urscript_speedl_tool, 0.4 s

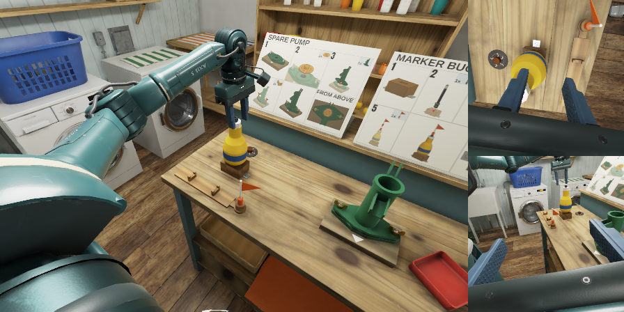R 369 286 -35, -63 7 77, 76 -16 63, 110. L 14 333 563, 10 99 1, -68 8 -73, 46. Base. Head 36 40. Camera 601, 0 64 77, 100 0 0

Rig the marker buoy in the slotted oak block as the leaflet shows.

speedl(in_tool([0.000, 0.000, 0.000, 0.00, 0.00, 0.00]), a=5) # right
rq_move(0) # right
speedl(in_tool([0.137, 0.111, -0.019, 0.22, 0.19, -0.67]), a=5) # left
rq_move(148) # left
set_base([0.000, 0.000, 0.000])
set_head([0.00, 0.00])
